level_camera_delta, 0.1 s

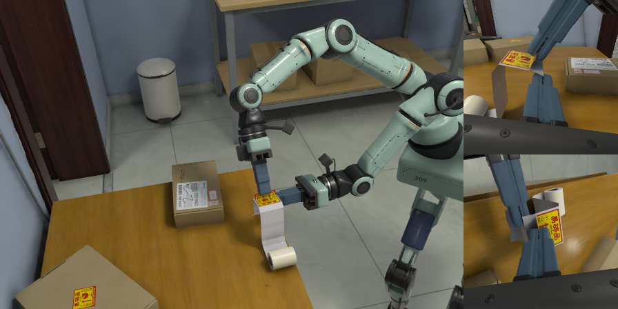R 37 740 851, 15 81 -56, 22 -58 -78, 0. L 64 783 859, -96 0 -28, -27 21 94, 0. Camera 875, -3 60 80, 100 6 0

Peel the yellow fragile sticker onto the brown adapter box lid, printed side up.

R499504505499500499499 L500501502500501500499
